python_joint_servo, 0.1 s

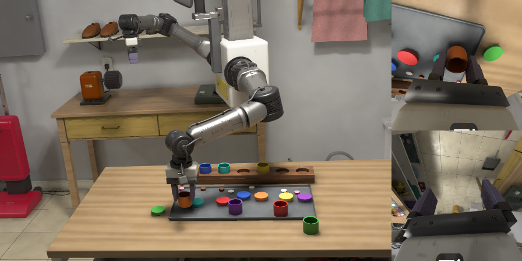R joints 125 51 -101 109 -64 98 -123, 453 -251 331, 0 0 -100, 0 -100 0, 94. L joints 83 89 -94 78 92 -79 62, 384 704 60, 0 1 -100, 96 -29 0, 43. Torso joints 341. Base. Camera 546 2113 763, -14 -93 -33, -98 18 -8
right.servo_j([2.181, 0.887, -1.769, 1.894, -1.120, 1.716, -2.140])
right.gripper.move(0.094)
left.servo_j([1.440, 1.557, -1.633, 1.357, 1.605, -1.380, 1.075])
left.gripper.move(0.043)
torso.move(0.341)
base.move(0.000, 0.000, 0.000)

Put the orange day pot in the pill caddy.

left.servo_j([1.554, 1.691, -1.709, 1.538, 1.577, -1.415, 1.124])
left.gripper.move(0.037)
